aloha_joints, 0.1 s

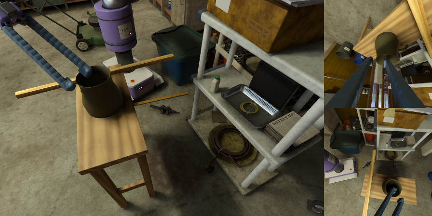R joints 55 50 66 54 64 79, 813 -598 930, 68 28 -67, -36 93 3, 60. Torso joints 10. Camera 1433 -682 1351, -52 40 -76, 65 76 -4
[0.958, 0.879, 1.150, 0.935, 1.114, 1.387, 0.32, 0.010]

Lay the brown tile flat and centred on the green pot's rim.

[0.966, 0.839, 1.153, 0.885, 1.165, 1.394, 0.32, 0.010]
